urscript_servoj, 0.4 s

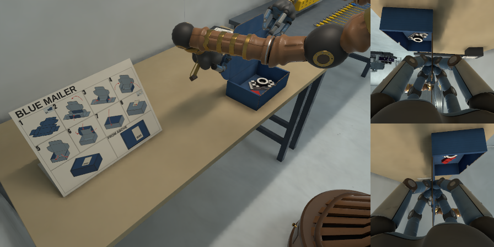R joints 18 42 -23 47 65 -89 -137, 804 -133 188, -2 76 -65, -67 47 57, 3, tips 0 -11 178, 11 1 177, 1 11 178, -10 -1 178. L joints 6 39 18 50 37 -102 -145, 790 196 188, 1 -77 -64, 65 49 -58, 3, tips 0 11 178, 11 -1 178, 1 -11 178, -10 1 177. Torso joints 555. Base. Camera 177 976 748, 54 -50 -68, -68 -73 -1
servoj([0.3182, 0.7263, -0.4085, 0.8154, 1.1342, -1.5598, -2.3834]) # right
rq_move(251) # right
set_thumb([0.000, -0.011, 0.178]) # right
set_index([0.011, 0.001, 0.177]) # right
set_middle([0.001, 0.011, 0.178]) # right
set_ring([-0.010, -0.001, 0.178]) # right
servoj([0.0977, 0.6809, 0.3154, 0.8748, 0.6479, -1.7854, -2.5366]) # left
rq_move(251) # left
set_thumb([0.000, 0.011, 0.178]) # left
set_index([0.011, -0.001, 0.178]) # left
set_middle([0.001, -0.011, 0.178]) # left
set_ring([-0.010, 0.001, 0.177]) # left
set_torso([0.555])
set_base([0.000, 0.000, 0.0000])

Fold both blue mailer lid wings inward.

servoj([0.3817, 0.5214, -0.3918, 1.1698, 1.0304, -1.4725, -2.0978]) # right
rq_move(255) # right
set_thumb([0.000, 0.013, 0.161]) # right
set_index([-0.021, 0.000, 0.153]) # right
set_middle([0.000, -0.024, 0.152]) # right
set_ring([0.023, 0.000, 0.152]) # right
servoj([-0.0139, 0.4615, 0.3972, 1.2621, 0.6923, -1.6852, -2.2440]) # left
rq_move(255) # left
set_thumb([0.000, -0.012, 0.162]) # left
set_index([-0.023, 0.001, 0.152]) # left
set_middle([0.000, 0.022, 0.152]) # left
set_ring([0.022, 0.000, 0.152]) # left
set_base([0.000, 0.000, -0.0001])
